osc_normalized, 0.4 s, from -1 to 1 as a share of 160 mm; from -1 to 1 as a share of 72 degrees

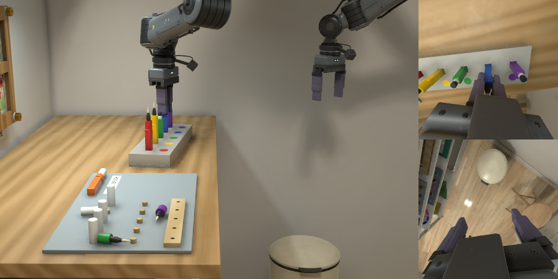R 81 -250 139, 0 0 -100, -17 -99 0, 94. L 416 124 108, 0 0 -100, 27 -96 -1, 19. Base. Camera -761 1309 437, 63 -74 -25, -76 -65 0

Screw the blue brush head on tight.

[0.000, 0.000, 0.000, 0.000, 0.000, 0.000, -1.00, 0.000, 0.000, 0.004, -0.002, -0.001, -0.630, 0.73, 0.000, 0.000, 0.000]
